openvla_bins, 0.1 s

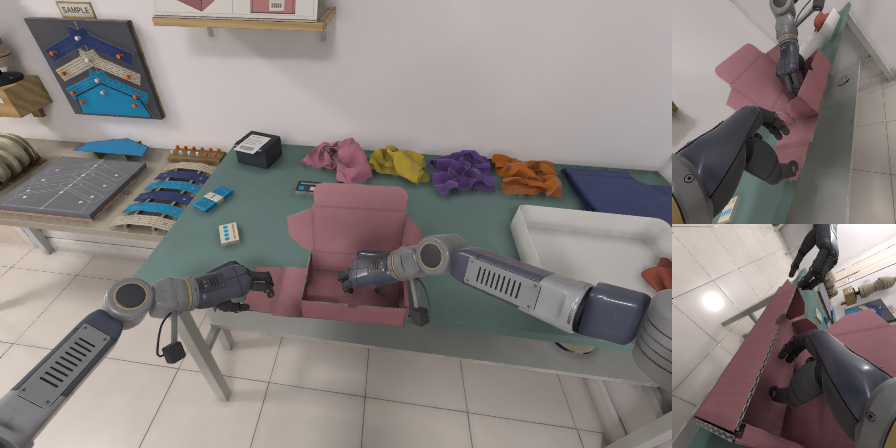R 64 143 742, -1 45 90, -99 -11 5, 46, tips 15 17 125, 23 77 125, 6 78 125, -10 40 66, -22 39 60. L -168 157 694, 31 41 86, -81 58 2, 43, tips 15 -18 124, 23 -76 125, 6 -76 125, -10 -40 66, -21 -39 60. Base. Head 8 42. Camera 1421, 0 -74 -67

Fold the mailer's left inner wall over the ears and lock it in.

128 128 128 128 128 128 137 128 128 128 128 128 128 128 128 128 128 128 128 128 128 128 121 136 124 148 121 141 116 128 128 128 128 128 128 128 128 128 128 128 128 128 128 128 128 128 128 128 128
